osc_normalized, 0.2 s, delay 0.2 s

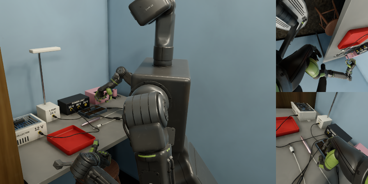R 401 -498 91, -2 33 -94, 100 9 1, 12, tips 18 28 107, 18 66 108, 6 44 75, -10 40 66, -22 39 59. L 260 -32 98, 11 -97 19, 12 21 97, 14, tips 17 -27 106, 17 -67 107, 7 -44 74, -10 -41 66, -22 -39 59. Base. Camera -28 733 624, 16 -93 -33, -98 -18 2

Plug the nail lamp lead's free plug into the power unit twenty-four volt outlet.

[-0.049, 0.004, -0.023, -0.013, 0.001, 0.230, 0.75, 0.000, 0.000, 0.000, 0.000, 0.000, 0.000, 0.000, 0.000, 0.000, 0.000, 0.000, 0.000, 0.000, 0.000, 0.000, 0.000, 0.000, 0.000, 0.000, 0.000, 0.000, 0.70, 0.000, 0.000, 0.000, 0.000, 0.000, 0.000, 0.000, 0.000, 0.000, 0.000, 0.000, 0.000, 0.000, 0.000, 0.000, 0.000, 0.000, 0.000]
